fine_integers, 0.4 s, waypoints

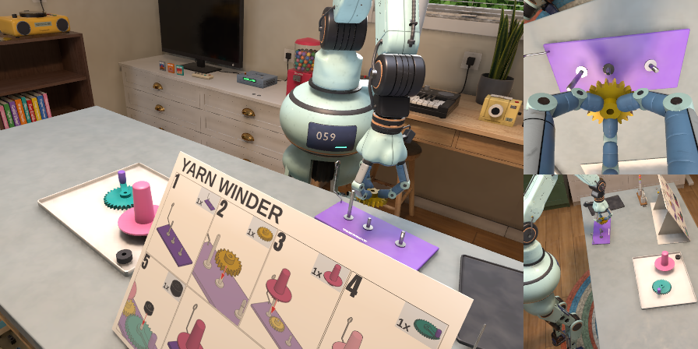R 493 61 103, 0 -1 -100, 96 26 0, 18, tips 0 -18 132, 15 8 131, -15 8 132. Base. Camera 1210 -110 515, -88 -8 -47, -11 99 4
49303,6079,10312,19005,24932,-21,1836,0,-1779,13155,1477,794,13148,-1500,799,13159,0,0,0

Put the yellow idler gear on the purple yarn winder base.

48494,6494,9479,18993,24954,46,344,0,-1217,12795,562,219,12546,-532,313,12518,-16,5,-1
